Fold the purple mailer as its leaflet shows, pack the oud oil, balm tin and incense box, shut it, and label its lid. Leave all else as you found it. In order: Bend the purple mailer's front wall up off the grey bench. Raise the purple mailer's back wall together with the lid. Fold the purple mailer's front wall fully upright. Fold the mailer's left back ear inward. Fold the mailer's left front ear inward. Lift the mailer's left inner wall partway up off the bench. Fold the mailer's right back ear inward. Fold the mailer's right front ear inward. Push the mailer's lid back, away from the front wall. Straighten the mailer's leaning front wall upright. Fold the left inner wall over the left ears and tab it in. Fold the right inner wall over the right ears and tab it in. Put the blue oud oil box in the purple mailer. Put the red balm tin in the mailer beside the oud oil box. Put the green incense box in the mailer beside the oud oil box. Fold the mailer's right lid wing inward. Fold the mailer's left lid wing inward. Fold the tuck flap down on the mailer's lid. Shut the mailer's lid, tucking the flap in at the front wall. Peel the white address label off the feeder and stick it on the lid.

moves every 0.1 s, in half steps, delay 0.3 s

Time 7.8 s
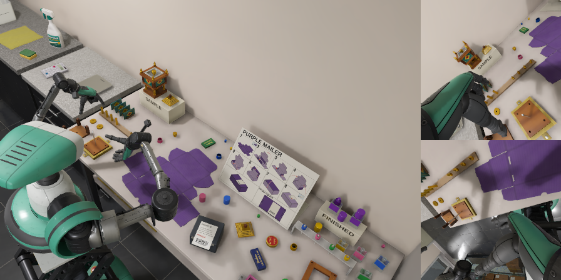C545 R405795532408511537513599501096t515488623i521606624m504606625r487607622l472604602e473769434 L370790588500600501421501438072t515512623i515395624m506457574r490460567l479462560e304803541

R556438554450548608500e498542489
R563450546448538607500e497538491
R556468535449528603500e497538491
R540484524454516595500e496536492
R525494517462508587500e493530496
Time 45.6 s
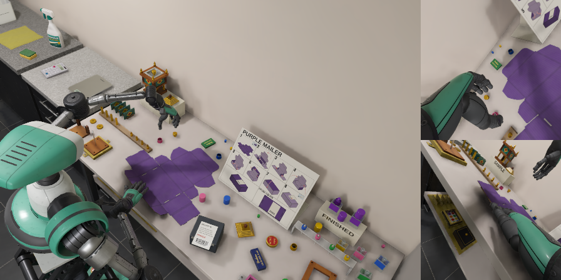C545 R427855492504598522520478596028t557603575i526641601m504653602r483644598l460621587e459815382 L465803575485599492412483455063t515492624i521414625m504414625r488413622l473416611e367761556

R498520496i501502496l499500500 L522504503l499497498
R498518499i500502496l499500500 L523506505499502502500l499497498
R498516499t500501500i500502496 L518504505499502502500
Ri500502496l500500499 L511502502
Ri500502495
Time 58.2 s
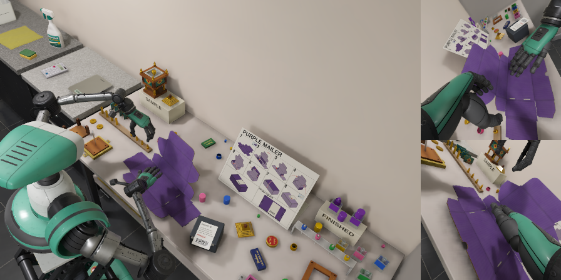C545 R443833499503599513524487596029t555604574i526643597m504653602r482645597l461622587e471803393 L435801550498600496406499534058t515490624i521417625m504416625r487416622l474417611e331766561

L531590478494534506500t500488500i500506500m500503500e562530500
Rl500502498 L539602478493534507500t500498500i500501500m500501500l499499499e577534496
Rl500502498 L538596479494530508500t500502500m500502500l499500500
Rl500502498 L523562484497520505500m500501500l500501500
Li500499500
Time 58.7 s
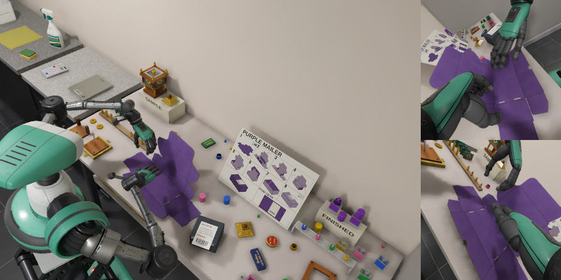C545 R442829497502600506526493596029t555604574i526643597m504653602r482645597l460623585e472801396 L437818545493599493420499560050t515485624i521420625m504418625r487419622l473417610e340772561

L498500499
Rl500499501
hold
Rl500498502
hold
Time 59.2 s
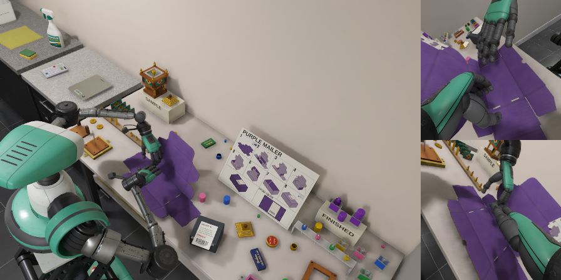C545 R442829497502600507526493596029t555604574i526643597m504653602r482645597l460625583e472801396 L442831542488599491430498571051t515486624i521420625m504420625r487419622l472417609e351777560

hold
R500500500
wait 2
Rt504498501i500499502
Rt519481512i498491510m500493506r500498502
Rt521452530i496479519m500481515r502489510l502497504
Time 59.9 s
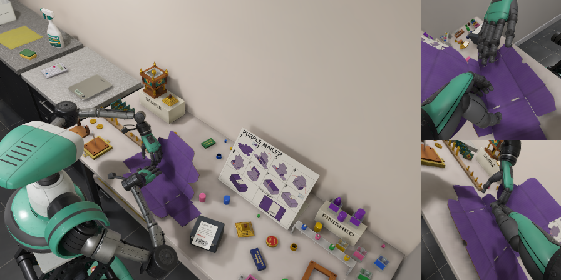C545 R442829497502600506526493596029t555604574i526643597m504653602r482645597l460623585e472801396 L442831542488599491429498571051t515486624i521420625m504420625r487419622l472417609e351777560

Rt499425544i496470522m500466520r504479517l506492509
Rt456411538i497473516m500467515r504474518l510484515
Rt446430520i498483509m500477508r503481511l509485513
Rt459461504m500486502r502483507l505491507
Rt483482497r501489504l502496503
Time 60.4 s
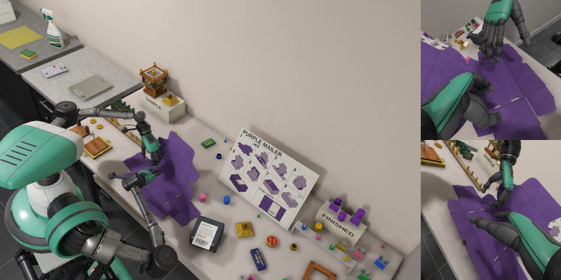C545 R442829497502600506526493596053t576560604i523623615m504633618r484634608l463619590e472801396 L442831542488599491429498571051t515486624i521420625m504420625r487419622l472417609e351777560

Rt490493498l501499501
R497504501500498500500t493506500i500496501m499494500r500492501l501496503 L503506495
R494510501500496500500t495511501i500490501m499489501r500488500l501492504 L511520483500498500500
R492518502503492499500t498511500i500490500m500487500r500489500l501492504 L515530474501496498500
R489520502503490499500t500510500i500493499m500488500r500489500l501494503 L514532471
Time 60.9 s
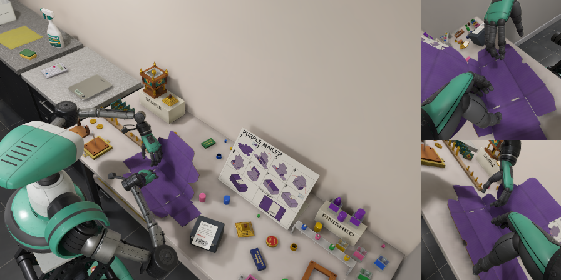C545 R442829497502600507526493596096t518489623i521604625m504606625r488607622l471604602e472801396 L442831542488599491429498571051t515486624i521420625m504420625r487419622l472417609e351777560

R490520501503490499500t500504500i500493499m500495500r500495500l500494503 L514532471501498498500
R487520501502492501500t500504500i500496500m500495500r500496500l500498501 L515534469498496499500
R489520502502492501500t500503500i501500500m500499500r500497500l500496502 L515532474
R489520502501492498500t500511500i500498500m500497500 L512532482
R492520502501492498500t500502500i500498500m500499500 L510532488501500498500e512506496
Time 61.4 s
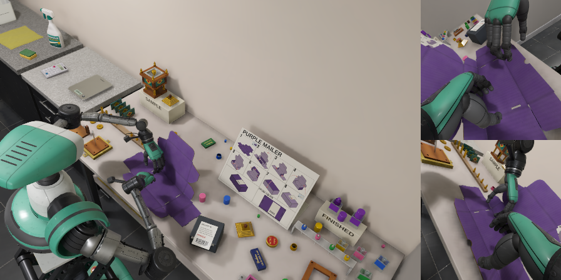C545 R440833498502600508520492598072t515504624i521591625m504591625r488591622l472594607e471803394 L446838537489599492428498569051t515486624i521420625m504420625r487419622l472417609e353780559

R490520501503490499500t500508500i500494500m500497500 L508532488
R489520502502490501500t500496500i500499500m500499500 L506524492
R487518501502492501500i500501500 L503512495
R490514501503494499500
R496508499501496498500
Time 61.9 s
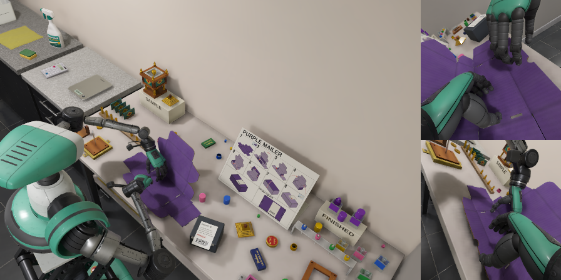C545 R437839498501600510511490599059t515512624i521585625m504587625r488588622l472590609e470804393 L449847532489599491427499568051t515486624i521420625m504420625r487419622l472417609e357783557

Rt500499500
Rt500499500 Lm500499501
hold
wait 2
R499498502
hold
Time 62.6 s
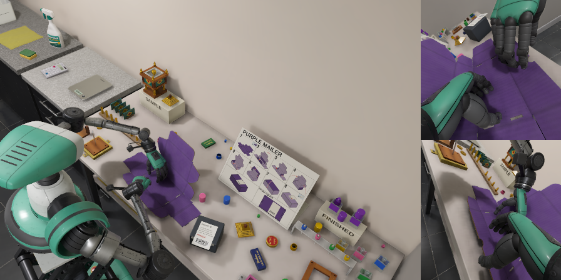C545 R436841498501599510507490599065t515507624i521587625m504587625r488588622l472590609e470805392 L450848531490599491427499568051t515486624i521420625m504420625r487419622l472417609e357784557

Lm500498500
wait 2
L500504500
L498510499
L498516499m499499501
L496520499
L496522499
hold
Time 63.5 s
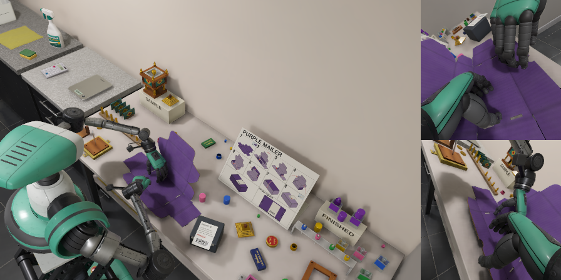C545 R435841499501599510507489599065t515507624i521587625m504587625r488588622l472590609e470805393 L450848531490599491427499568051t515486624i521420625m504420624r487419622l472417609e357784557

Lm499497503
Lr501499500
hold
R503508499504502501500t500501500r500496500l500497500 L496522502m500496503r501498500
R506520499512504500500t501508500i500496500m500498500 L494526501r500499500
R507532497517506499500t500502500i500498500r500499500l500498500 L494528501m500495504
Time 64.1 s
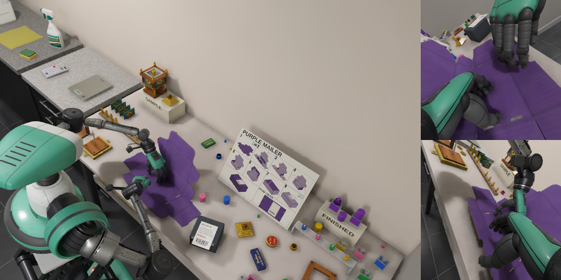C545 R435841498501599511507489599065t515507624i521587625m504587625r488588622l472590609e470805393 L450849531492599491427501568051t515487624i521420625m504421624r488420621l472417609e357785557

R507536497520506499500t500505500i500497500m500498500r500499500
R509526501517506499500t500498500i500499500 Lm499494504
R514508507513506499500i500500499 L493530503
R520494513510506499500t500498500i500501500 Lm499493504r500501500
R522490514508504498500e502496497 Lm499492504
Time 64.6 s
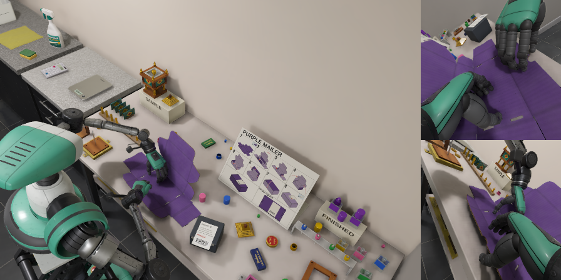C545 R436847498502597523511477597058t515511625i521584625m504585625r488585622l472587609e466808386 L450849531493599491427501568051t515488624i521420625m504422624r488419621l472417609e357785557

R523484515511506498500e502496497 Lt500499501m499492505
R528476519516510498500 Lt500498500
R533472519516516498500t499503500i500499500m500499500r500495500l500495500 Lm499491505
R536472519514518497500t499512500i500495500m500497500l500494500
R535476520508522498500t499522498i500490499m500495499 Lm499490504
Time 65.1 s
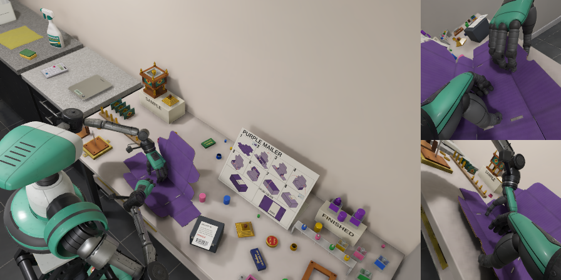C545 R441845501505594532516467593062t517508625i521585625m504585625r488585622l472587609e465809383 L450848531493599491427501568051t515487625i521420625m504422625r488419621l472417609e357785557

R536482521501526498500t500533494i499485498m500492498 Lt499500500
R538488525494528501500t500526495m500494499 Lm499489504
R539492528488530504500
R538498530482528510500t500515496i500495500m500495500r500498500l500499500 Lm499488504
R537504527478526512500t498490502i501505502m500497501r500494500l500495500
